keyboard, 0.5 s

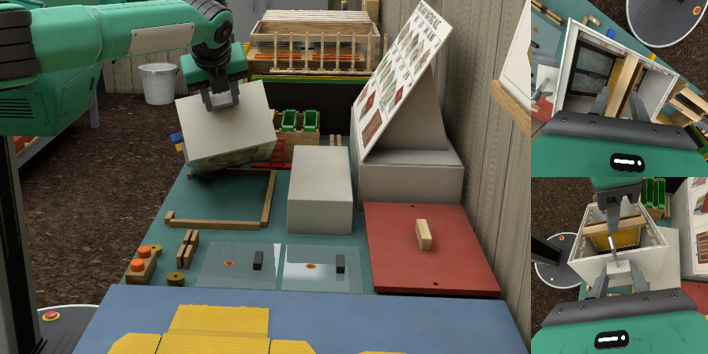R -82 333 1244, 7 80 60, 97 -20 16, 40. L -104 343 1362, 4 100 -5, -32 7 94, 39. Base. Camera 1344, 0 36 93, 100 0 0

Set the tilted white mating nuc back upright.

R> a2 f4 s4 i1 e2 j1 x12 L> d3 r18 w82 q19 j2 z3
